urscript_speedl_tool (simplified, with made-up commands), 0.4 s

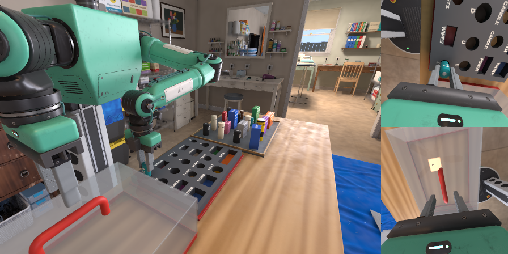R -203 199 225, 0 100 0, -85 0 53, 46. L -149 346 500, -1 100 0, 84 0 -54, 25. Camera 608, 0 39 92, 100 1 0

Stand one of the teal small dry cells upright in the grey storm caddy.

right: speedl(in_tool([0.000, 0.000, 0.000, 0.00, 0.00, 0.00]), a=5)
right: rq_move(148)
left: speedl(in_tool([0.001, 0.000, 0.025, 0.00, 0.00, 0.00]), a=5)
left: rq_move(205)
